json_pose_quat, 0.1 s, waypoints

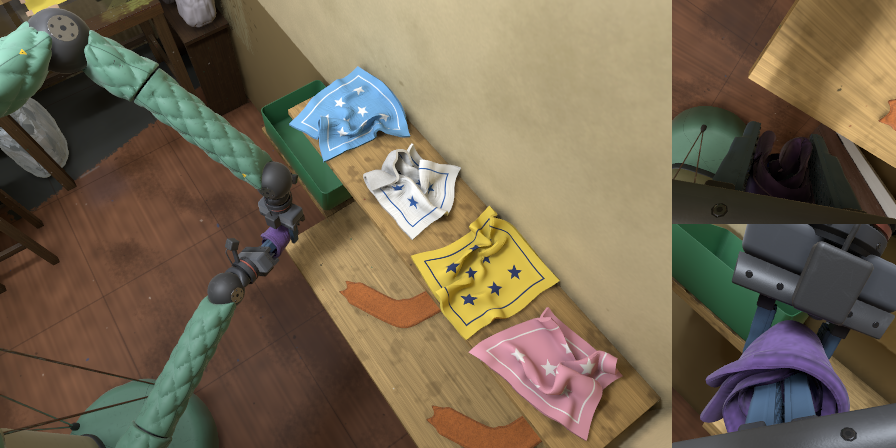R 777 107 925, 91 36 -21, 40 -61 68, 4. L 795 111 899, -8 -22 -97, 40 -90 17, 41. Base. Camera 624 -423 2079, 23 37 -90, 83 -55 -2
{"right": {"position": [0.777, 0.107, 0.925], "rotation": [0.125, 0.653, 0.422, 0.616], "gripper": 0.004}, "left": {"position": [0.795, 0.111, 0.899], "rotation": [0.099, 0.973, 0.198, -0.060], "gripper": 0.041}, "base": [0.000, 0.000, 0.000]}

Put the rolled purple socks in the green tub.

{"right": {"position": [0.774, 0.107, 0.925], "rotation": [0.125, 0.650, 0.424, 0.618], "gripper": 0.000}, "left": {"rotation": [0.099, 0.973, 0.200, -0.058], "gripper": 0.038}, "base": [0.000, 0.000, -0.001]}
